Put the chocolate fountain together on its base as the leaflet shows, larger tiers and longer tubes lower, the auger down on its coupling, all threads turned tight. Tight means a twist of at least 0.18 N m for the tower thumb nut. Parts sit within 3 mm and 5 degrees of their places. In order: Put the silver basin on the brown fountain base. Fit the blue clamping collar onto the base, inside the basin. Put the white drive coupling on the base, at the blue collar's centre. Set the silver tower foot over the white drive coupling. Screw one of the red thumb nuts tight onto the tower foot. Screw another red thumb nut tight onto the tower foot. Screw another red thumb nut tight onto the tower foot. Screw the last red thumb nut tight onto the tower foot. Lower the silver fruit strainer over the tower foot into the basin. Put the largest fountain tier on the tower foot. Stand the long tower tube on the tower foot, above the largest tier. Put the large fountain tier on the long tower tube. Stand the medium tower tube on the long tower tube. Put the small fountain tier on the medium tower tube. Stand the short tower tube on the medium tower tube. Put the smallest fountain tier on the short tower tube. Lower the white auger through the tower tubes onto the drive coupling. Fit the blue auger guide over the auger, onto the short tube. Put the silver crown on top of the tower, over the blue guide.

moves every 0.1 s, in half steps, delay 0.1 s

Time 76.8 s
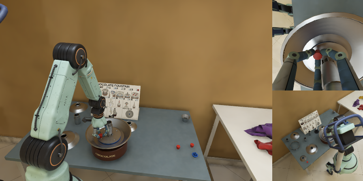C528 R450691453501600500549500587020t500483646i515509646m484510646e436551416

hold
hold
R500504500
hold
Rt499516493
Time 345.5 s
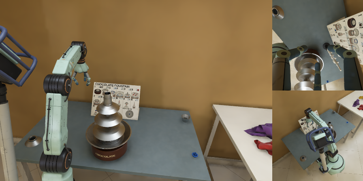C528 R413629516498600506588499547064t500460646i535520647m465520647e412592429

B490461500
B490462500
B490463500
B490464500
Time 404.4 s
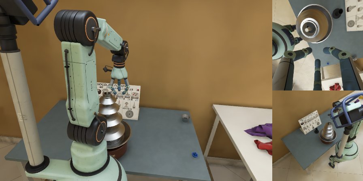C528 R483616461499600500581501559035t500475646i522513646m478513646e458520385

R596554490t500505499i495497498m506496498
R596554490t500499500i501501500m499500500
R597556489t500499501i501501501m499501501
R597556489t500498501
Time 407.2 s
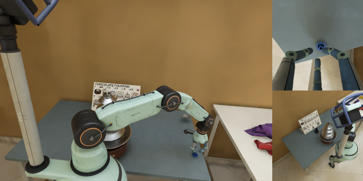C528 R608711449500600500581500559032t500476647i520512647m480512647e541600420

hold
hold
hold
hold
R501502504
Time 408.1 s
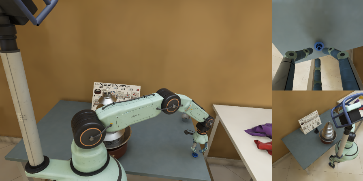C528 R609713450500600500581500559032t500476647i520512647m480512647e541604420

R500538503t500505500i496497500m505497500
R500530500
R500516500t500505500i496497500m505497500
R500508500t500505500i495497500m505497500
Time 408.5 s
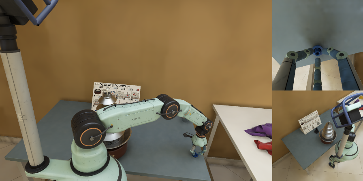C528 R609721451500600500581500559025t500480647i518510647m483510647e542612421

Rt500505500i495498500m505497500
Rt500505500i495498500m505497500
Rt500505500i495497500m505497500
Rt500503499i496497498m504497498
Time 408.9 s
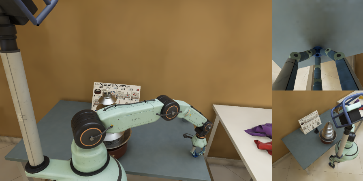C528 R609722451500600500581500559014t500485647i514508647m487508647e542613421

Rt500507496i490494494m510494493
Rt500512493i484491490m516490489
Rt500513493i484491490m517490489
R500498500i484492490
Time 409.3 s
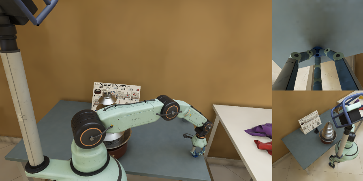C528 R609722451500600500581500559011t500486647i512506647m489507647e542613421

R500486500
R497472500
R483450503i485493491
R468432508
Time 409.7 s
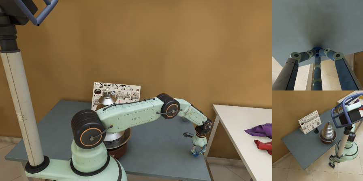C528 R609719451500600500581500559011t500487646i512506646m489507647e542609421

R448422513
R434422517
R427422518
R425422519
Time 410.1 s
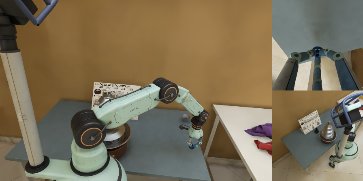C528 R599703454501600500581499559011t500487646i512506646m489507647e536587424

R424422518
R424424518
R427426518
R427424518i484494491
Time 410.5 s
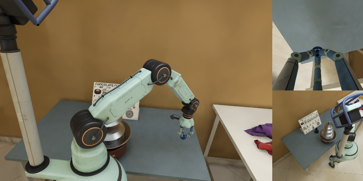C528 R582686458501600500581499559011t500487646i512506646m489507647e525566425

R425422517
R424424515
R425424514
R427424512
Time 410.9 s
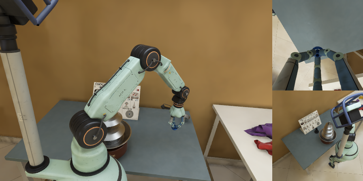C528 R566670461501600500581499559011t500487646i512506646m488507647e511550424

R424424512
R422426511
R422426508
R424426507
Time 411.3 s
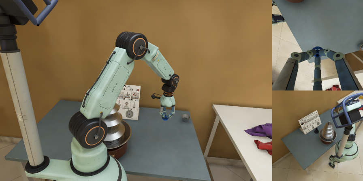C528 R550653463501600500581499559011t500487646i512506646m488507647e496538419

R422426505
R422428505
R421428504
R419428503
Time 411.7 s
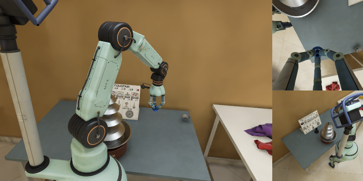C528 R533637464501600500581499559011t500487646i512506646m488507647e481528411

R418430501
R418432501
R417432500
R415432498500500503500
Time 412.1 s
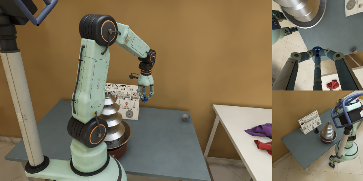C528 R515622464501600500581499559011t500487646i511506646m488507647e468523401

R412436496
R411440494
R407446496
R405454497i485495491
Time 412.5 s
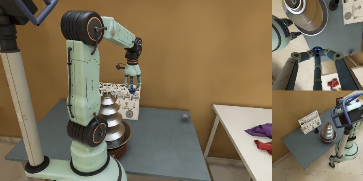C528 R496608463501600500581499559011t500487646i511506646m488507647e459520388

R401462501
R400472503
R405488503
R412500504
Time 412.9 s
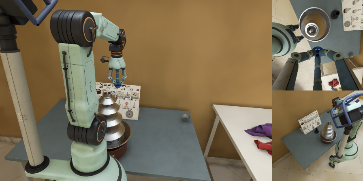C528 R475600463501600500581499559011t500487646i511507646m488507647e457519379

R443512504
R475520503
R493516502
hold
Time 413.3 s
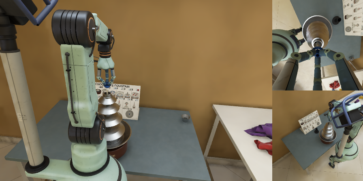C528 R462602463501600500581499559011t500487646i511507646m488507647e458519378

hold
hold
R501502501i485494492m517490489
R500506503
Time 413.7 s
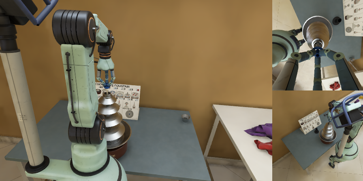C528 R462603463500600500581500559011t500487646i511507646m488507647e458519378

R499508501501500501500
R500510500
R500510500
R500512500
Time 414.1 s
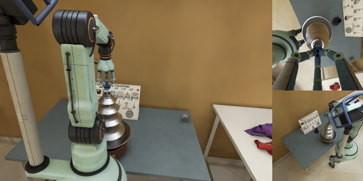C528 R462605463499600501581500559011t500487646i511507646m488507647e458519379

R500512500
R500510500
R500510500
R500510500t499512493i486494493
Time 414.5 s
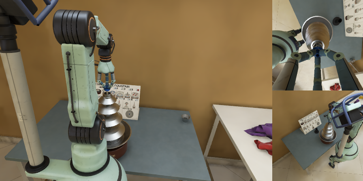C528 R462607463499600501581500559011t500487646i511507646m488507647e458519379

R500510500
R500512500
R500512500
R501510501
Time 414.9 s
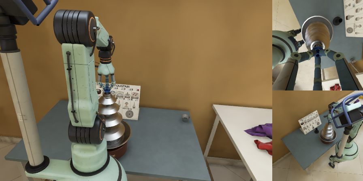C528 R462610463499600501581500559011t500488645i512507646m489507647e458519380

R501510501
R500510500
R500510500
R500510500
